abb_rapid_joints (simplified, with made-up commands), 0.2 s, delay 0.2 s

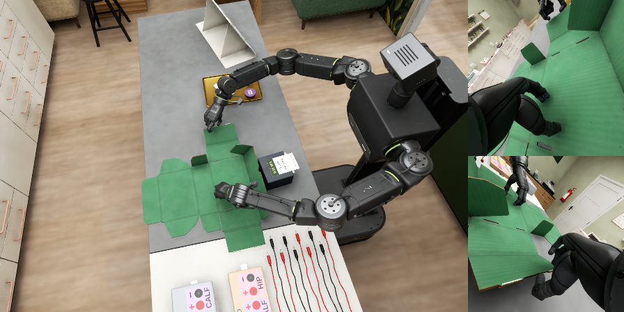R joints 68 48 -67 70 102 -47 -37, 654 -248 52, 18 18 -97, 68 69 25, 27, tips 14 13 90, 13 68 91, 5 37 62, -8 34 55, -18 33 50. L joints 87 20 -103 56 112 -43 -28, 661 61 15, 1 0 -100, -58 81 0, 49, tips 13 -9 105, 20 -71 105, 5 -70 105, -8 -34 55, -17 -33 50. Torso joints 611. Base. Camera 679 547 1156, -6 -50 -86, -98 20 -4
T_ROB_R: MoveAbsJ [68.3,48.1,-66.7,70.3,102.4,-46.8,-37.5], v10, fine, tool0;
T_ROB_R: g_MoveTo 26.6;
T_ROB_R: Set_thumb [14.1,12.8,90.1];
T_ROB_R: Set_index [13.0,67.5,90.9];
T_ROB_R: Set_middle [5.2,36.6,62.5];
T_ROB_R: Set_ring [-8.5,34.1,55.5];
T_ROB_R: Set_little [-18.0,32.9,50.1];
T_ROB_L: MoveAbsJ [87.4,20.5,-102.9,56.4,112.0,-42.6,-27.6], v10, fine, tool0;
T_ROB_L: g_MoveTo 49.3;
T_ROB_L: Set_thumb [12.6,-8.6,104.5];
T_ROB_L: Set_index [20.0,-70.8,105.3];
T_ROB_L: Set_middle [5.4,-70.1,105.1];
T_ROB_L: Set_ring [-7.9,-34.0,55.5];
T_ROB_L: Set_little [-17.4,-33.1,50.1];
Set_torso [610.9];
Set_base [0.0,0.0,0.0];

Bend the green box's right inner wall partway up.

T_ROB_R: MoveAbsJ [69.1,47.3,-67.4,71.1,101.0,-46.4,-34.9], v30, fine, tool0;
T_ROB_R: g_MoveTo 27.7;
T_ROB_R: Set_thumb [18.3,10.8,90.0];
T_ROB_R: Set_index [12.9,67.6,90.9];
T_ROB_R: Set_middle [5.5,36.6,62.7];
T_ROB_R: Set_ring [-8.6,34.4,55.5];
T_ROB_R: Set_little [-18.1,32.3,49.5];
T_ROB_L: MoveAbsJ [85.7,20.0,-102.7,55.0,112.4,-42.2,-29.3], v40, fine, tool0;
T_ROB_L: g_MoveTo 34.4;
T_ROB_L: Set_thumb [11.6,-19.6,103.5];
T_ROB_L: Set_index [20.0,-67.8,105.3];
T_ROB_L: Set_middle [5.3,-70.2,105.9];
T_ROB_L: Set_ring [-8.0,-34.0,54.6];
T_ROB_L: Set_little [-17.2,-33.1,50.2];
Set_torso [609.7];
Set_base [-0.2,-0.2,0.0];
